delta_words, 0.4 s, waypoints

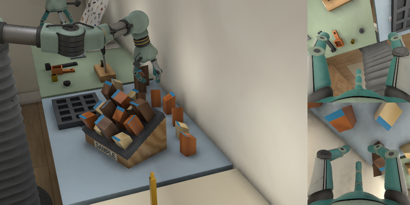R -35 593 1484, 18 97 15, -64 0 77, 51, tips 0 -34 147, 29 17 146, -29 17 146. L -416 441 1667, 0 100 0, 48 0 -88, 142, tips 0 82 147, 71 -41 147, -71 -41 147. Base. Camera 681, -2 43 90, 100 5 0

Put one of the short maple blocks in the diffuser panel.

R left 58 up 2 near 38 tipnear 5 cw 24 tipleft 9 open 1t500499499i500500500m500500500 L left 1 up 1 tipaway 0
